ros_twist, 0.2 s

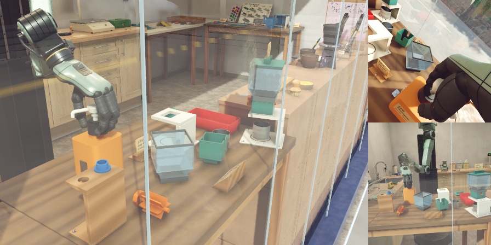R 484 -297 153, -1 1 -100, 100 7 -1, 49, tips 20 21 148, 27 90 150, 5 89 150, -16 83 146. Camera 1003 -984 490, -35 86 -37, 92 38 1

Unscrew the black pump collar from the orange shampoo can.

twist: {linear: {x: 0.001, y: -0.002, z: -0.001}, angular: {x: 0.00, y: -0.02, z: -1.48}}
gripper: {position: 0.052}
thumb: {thumb_x: 0.001, thumb_y: 0.011, thumb_z: 0.004}
index: {index_x: 0.000, index_y: 0.000, index_z: 0.000}
middle: {middle_x: 0.000, middle_y: -0.007, middle_z: 0.003}
ring: {ring_x: 0.000, ring_y: 0.014, ring_z: 0.000}
